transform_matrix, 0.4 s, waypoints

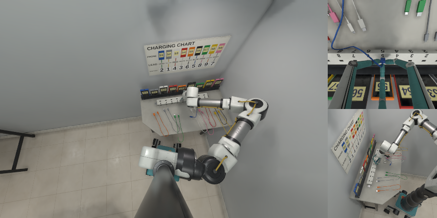R 565 -73 73, 30 11 -95, 15 98 16, 9, tips 0 -13 199, 10 9 199, -5 3 197. Base. Camera 35 3 1098, 35 8 -93, 20 -98 0
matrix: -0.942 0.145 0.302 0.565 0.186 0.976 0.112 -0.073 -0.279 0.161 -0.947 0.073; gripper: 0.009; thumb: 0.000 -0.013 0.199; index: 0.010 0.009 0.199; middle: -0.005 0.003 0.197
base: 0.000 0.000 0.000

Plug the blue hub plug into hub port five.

matrix: -0.961 0.155 0.229 0.589 0.179 0.980 0.087 -0.063 -0.211 0.125 -0.970 0.073; gripper: 0.000; thumb: 0.000 -0.008 0.198; index: 0.004 0.002 0.197
